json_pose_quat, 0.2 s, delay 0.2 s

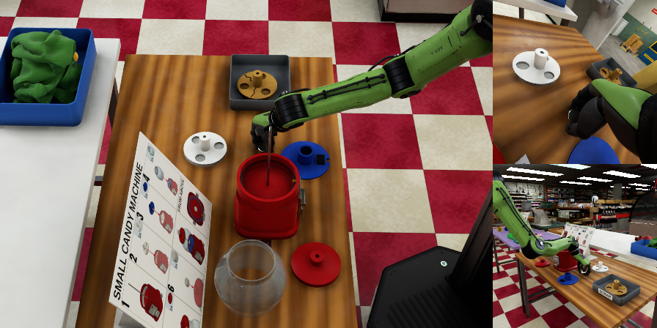R 439 -456 23, 5 12 -99, 2 -99 -12, 25, tips 16 26 124, 24 66 126, 6 67 125, -10 44 55. Base. Camera 991 616 1406, -27 -58 -77, -91 41 1
{"arm": {"position": [0.439, -0.456, 0.023], "rotation": [0.061, -0.998, -0.009, -0.025], "gripper": 0.025, "thumb": [0.016, 0.026, 0.124], "index": [0.024, 0.066, 0.126], "middle": [0.006, 0.067, 0.125], "ring": [-0.010, 0.044, 0.055]}, "base": [0.000, 0.000, 0.000]}

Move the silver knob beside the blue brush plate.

{"arm": {"position": [0.439, -0.456, 0.018], "rotation": [0.062, -0.997, -0.024, -0.024], "gripper": 0.011, "thumb": [0.016, 0.037, 0.122], "index": [0.023, 0.059, 0.124], "middle": [0.006, 0.062, 0.123]}}
